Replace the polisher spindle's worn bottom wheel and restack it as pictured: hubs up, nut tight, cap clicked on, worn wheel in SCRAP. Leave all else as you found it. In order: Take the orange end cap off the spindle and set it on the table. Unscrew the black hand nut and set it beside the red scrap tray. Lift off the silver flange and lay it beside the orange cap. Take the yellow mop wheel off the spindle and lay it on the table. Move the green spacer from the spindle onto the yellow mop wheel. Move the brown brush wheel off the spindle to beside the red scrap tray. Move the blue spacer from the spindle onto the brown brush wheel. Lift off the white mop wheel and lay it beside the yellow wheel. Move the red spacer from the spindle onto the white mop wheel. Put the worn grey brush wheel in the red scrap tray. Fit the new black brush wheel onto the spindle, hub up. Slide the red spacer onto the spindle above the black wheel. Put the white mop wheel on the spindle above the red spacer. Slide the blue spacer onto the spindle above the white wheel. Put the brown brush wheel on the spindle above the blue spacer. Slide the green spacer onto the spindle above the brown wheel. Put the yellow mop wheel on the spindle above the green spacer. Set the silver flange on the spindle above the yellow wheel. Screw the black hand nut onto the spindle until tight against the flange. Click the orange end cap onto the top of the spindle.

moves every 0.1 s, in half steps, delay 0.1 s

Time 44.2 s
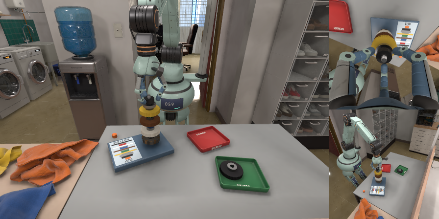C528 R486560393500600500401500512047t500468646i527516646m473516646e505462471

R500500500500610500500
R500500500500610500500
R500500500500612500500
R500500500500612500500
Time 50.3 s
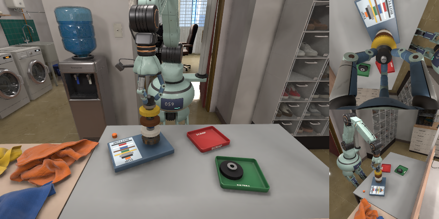C528 R486560393500600500538500593037t500474647i522515646m477514646e505462470

hold
R502500500500504500500
R500498500500516500500
R500496500500534500500
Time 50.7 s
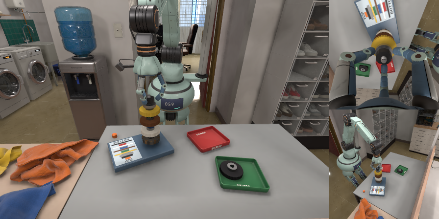C528 R486561393500600500539500592046t500469647i527516646m473516646e505462470

R500498500500566500500
R500500500500596500500
R500500500500610500500
R500500500500610500500
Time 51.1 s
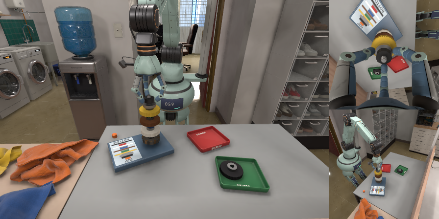C528 R486560393500600500577500564047t500469647i527516646m473516646e505462471

R500500500500610500500
R500500500500610498500
R500500500500610498500
R500500500500610500500
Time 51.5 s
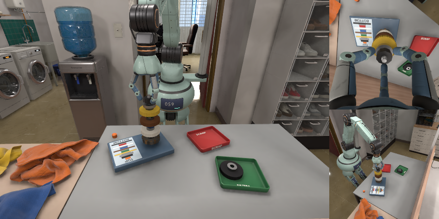C528 R486560393500600500597500477047t500469647i527516646m473516646e505462471

R500500500500612500500
R500500500500610498500
R500500500502612498500
R500500500502610500500
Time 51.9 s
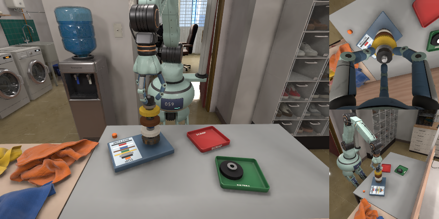C528 R486560393500600499557500418047t500469647i527516646m473516646e505462471

R500500500500612500500
R500500500500610500500
R500500500500610498500
R500500500500612498500
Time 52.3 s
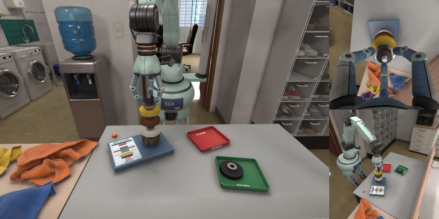C528 R486560393500600500467500405047t500469647i527516646m473516646e505462471

R500500500500612500500
R500500500500612500500
R500500500500610500500
R500500500500612500500
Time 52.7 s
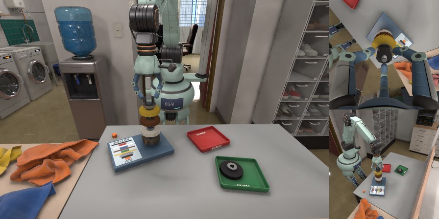C528 R486560393500600500413500451047t500469647i527516646m473516646e505462471

R500500500500612500500
R500500500500610498500
R500500500500612498500
R500500500500610500500
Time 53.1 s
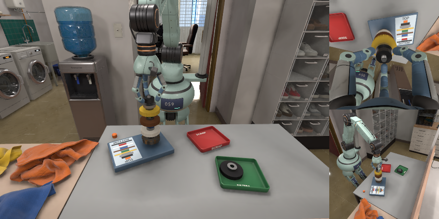C528 R486560393500600500409500542047t500469647i527516646m473516646e505462471

R500500500500610500500
R500500500500612500500
R500500500500610500500
R500500500500602500500
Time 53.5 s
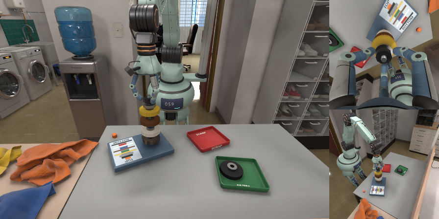C528 R486560393500600500461500592047t500469647i527516646m473516646e505462471

R500500500500566500500
hold
hold
hold
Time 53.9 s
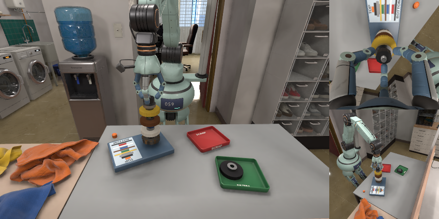C528 R486560393500600500509500600047t500469647i527516646m473516646e505462471

Rt500505500i496498500m503498500
hold
Rt500505500i496498500m503498500
Rt500505500i496498500m503498500
Rt500499500i496498500m503498500
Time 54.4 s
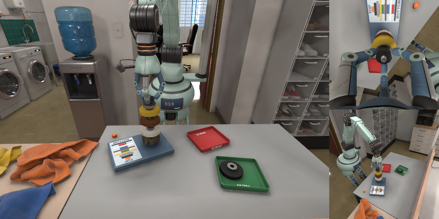C528 R486560393500600500509500600039t500473647i524514646m476514646e505462471

Rt500499500i496498501m503498501
Ri496498500m504498500
Rt500509497i492495496m508496496
Rt500516494i484491491m516491492
Rt500521491i477487486m523487487
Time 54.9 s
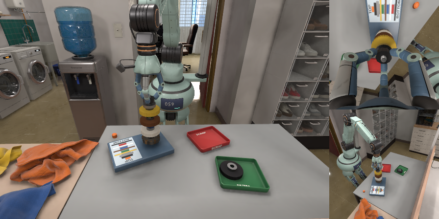C528 R486560393500600500509500600033t500474646i520511646m479512646e505462471

R500500500500492498500
R500500500500478500500
R500500502500450500500
R502500502500418500500
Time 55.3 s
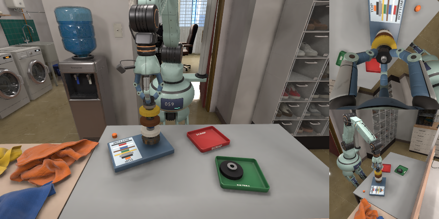C528 R486560393500600500490500599031t500476646i519511646m479512646e505462471

R500500502500396500500
R500500502500388502500
R500500502500388502500
R500500502500390500500
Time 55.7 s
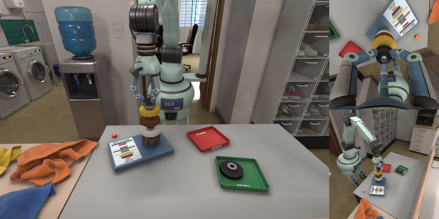C528 R486560393500600500428500569031t500476646i519511646m479512646e505462471

R500500502500390500500
R500500502500388502500
R500500502500388502500
R498500502500388500500
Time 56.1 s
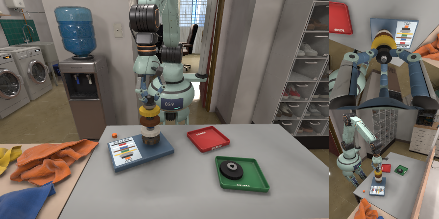C528 R486560393500600500400500493031t500476646i519511646m479512646e505462471

R498500502500390500500
R498500502500390502500
R498500502500388502500
R498500502500388500500
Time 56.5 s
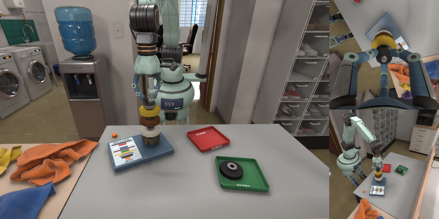C528 R486560393500600500437500422031t500476646i519511646m479512646e505462471

R498500502500388500500
R498500500500390500500
R498500500500388502500i477488487m523488488
R498500500498388502500
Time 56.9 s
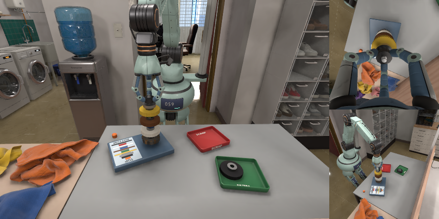C528 R486560393500600500516500401031t500476646i519511646m479512646e505462471

R498500500498388500500
R498500500500390500500
R500502500500388500500
R500502500500388502500
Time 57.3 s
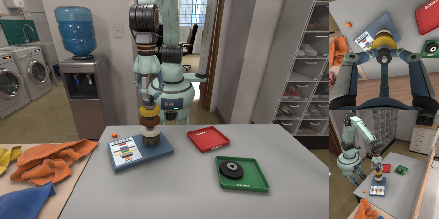C528 R486560393500600500584500446031t500476646i519511646m479513646e505462471

R500500500500390502500
R500500500500390500500
R500500498500388500500
R500500500500390500500
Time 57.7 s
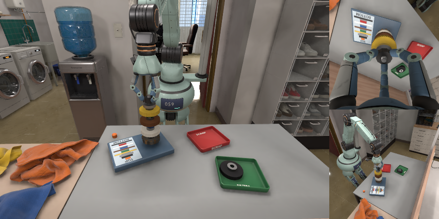C528 R486560393500600500594500535031t500476646i519511646m479513646e505462471

R500500500500390500500
R500500500498390500500i477489487m523487487
R500500500498414500500
R500500500500458500500
